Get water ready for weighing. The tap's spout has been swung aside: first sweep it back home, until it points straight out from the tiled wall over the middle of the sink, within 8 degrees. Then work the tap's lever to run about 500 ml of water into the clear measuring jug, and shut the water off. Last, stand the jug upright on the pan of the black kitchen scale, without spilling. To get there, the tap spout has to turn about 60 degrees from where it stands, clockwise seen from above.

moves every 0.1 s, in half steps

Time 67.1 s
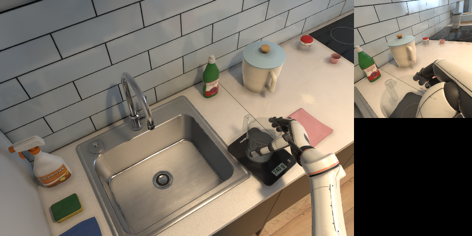C551 R569719401442570541558500581137t522484675i531650677m506649678r482650673l461643648e556655250

R508472493i499499500
R512454490
R515438487
R516422491
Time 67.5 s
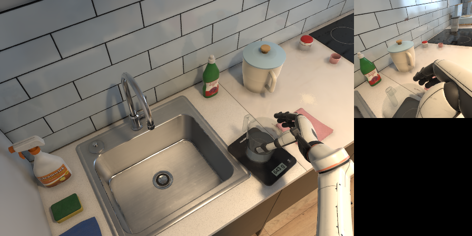C551 R572708399442570541558500581137t522484675i530649677m506649678r482650673l461643648e554656248

R513408494
R507404502
R501406510
R496416514
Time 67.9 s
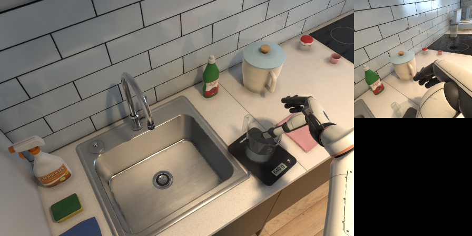C551 R573687400443571541559500581137t522484675i530649677m506649678r482650673l461643648e554656249

R496428514
R496448511
R495464507
R497484503
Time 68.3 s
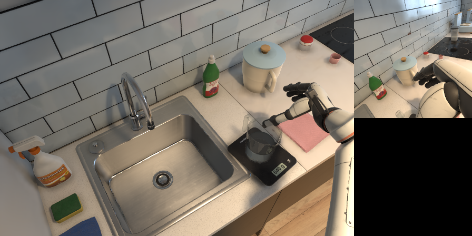C551 R573677402443571541558500581137t522484675i530649677m506649678r482650673l461643648e555655252

R498494501
hold
hold
hold
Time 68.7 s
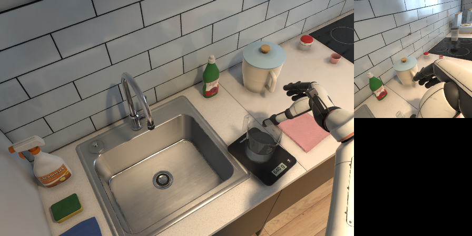C551 R573677402442571541558500581137t522484675i530649677m506649678r482650673l461643648e555655252

hold
hold
R497500500
hold
